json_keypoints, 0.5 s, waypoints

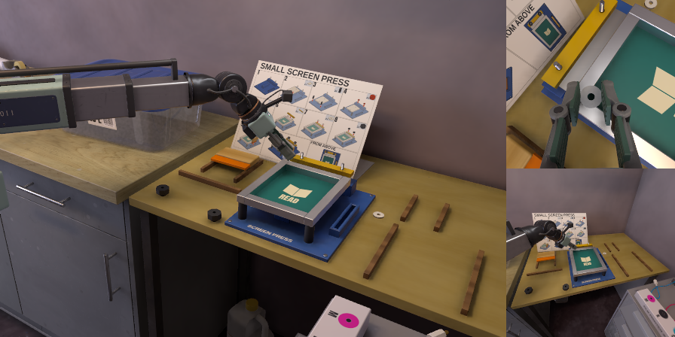R 650 -562 116, 40 -53 -74, -81 -59 -2, 24. Base. Camera -400 -1052 644, 78 44 -45, 51 -86 4
{"arm": {"points": [601.6, -498.1, 205.3, 667.4, -549.3, 116.2, 631.7, -575.1, 115.6]}, "base": [0.0, 0.0, 0.000]}

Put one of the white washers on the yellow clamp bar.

{"arm": {"points": [672.9, -614.8, 212.7, 719.7, -674.4, 119.1, 702.4, -684.5, 119.1]}, "base": [0.0, -0.1, 0.000]}
